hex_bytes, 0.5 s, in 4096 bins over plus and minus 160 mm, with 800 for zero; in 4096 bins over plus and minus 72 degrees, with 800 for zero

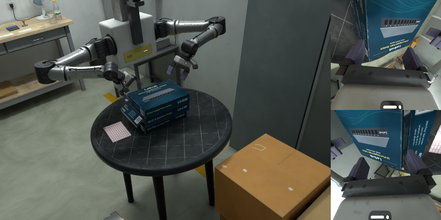R -244 743 1379, 50 82 28, -72 57 -40, 94. L -6 743 1512, -50 82 -28, -72 -57 -40, 94. Base. Camera 1724, -5 54 84, 100 9 0

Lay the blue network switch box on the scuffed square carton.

80788F93680080080000080F75591F800800800000800800800
